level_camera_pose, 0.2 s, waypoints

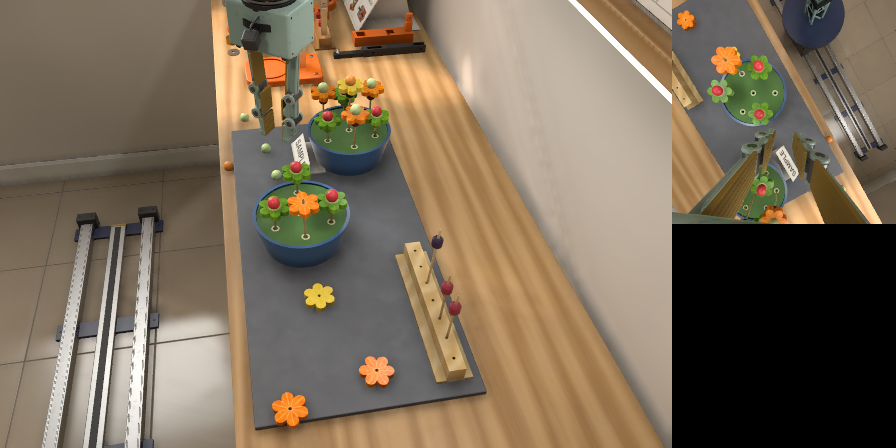R -103 657 910, 0 100 -2, -88 1 47, 35. Camera 1648, 1 71 70, 100 -1 0
R474664478500600498412501547035

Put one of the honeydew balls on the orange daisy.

R471674487500600500419500559035
